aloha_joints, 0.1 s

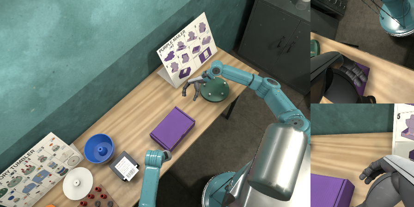R joints 62 44 -43 79 89 -67 45, 594 -198 937, -25 77 -59, 92 0 -39, 64, tips 15 8 125, 21 87 126, 4 87 125. L joints 80 47 -63 111 83 -87 -61, 491 196 956, 44 26 -86, 34 84 43, 32, tips 15 -24 124, 21 -71 125, 4 -71 125. Torso joints 263. Base. Camera 240 305 2067, 38 -27 -89, -74 -66 -11
[1.395, 0.821, -1.098, 1.941, 1.451, -1.516, -1.069, 0.33, 0.015, -0.024, 0.124, 0.021, -0.071, 0.125, 0.004, -0.071, 0.125, 1.085, 0.761, -0.751, 1.381, 1.552, -1.163, 0.784, 0.67, 0.015, 0.008, 0.125, 0.021, 0.087, 0.126, 0.004, 0.087, 0.125, 0.263, 0.000, 0.000, 0.000]

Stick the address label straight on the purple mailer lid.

[1.381, 0.914, -1.137, 2.037, 1.375, -1.533, -1.322, 0.35, 0.015, -0.022, 0.124, 0.021, -0.071, 0.126, 0.004, -0.071, 0.125, 1.072, 0.805, -0.740, 1.454, 1.533, -1.146, 0.736, 0.64, 0.015, 0.009, 0.125, 0.021, 0.084, 0.126, 0.004, 0.084, 0.125, 0.263, 0.000, 0.000, 0.000]
